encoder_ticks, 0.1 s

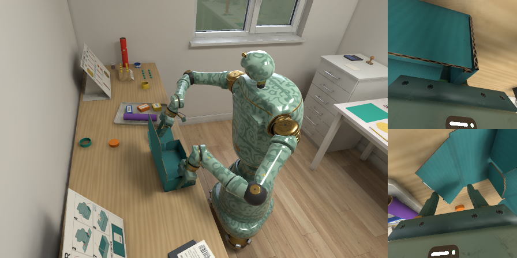R joints 83 52 -81 116 78 -91 101, 552 -219 62, 48 3 -88, 11 99 9, 68. L joints 74 38 -76 110 75 -101 101, 556 157 25, 45 1 -89, -1 100 0, 9. Torso joints 241. Base. Camera 792 872 972, -30 -72 -62, -94 33 6
2989,2639,1131,3372,2938,1017,3197,68,2890,2485,1189,3300,2896,896,3191,9,241,0,0,2048

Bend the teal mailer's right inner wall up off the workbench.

3020,2628,1153,3370,3011,1007,3203,48,2877,2485,1185,3298,2868,915,3184,0,241,0,0,2048
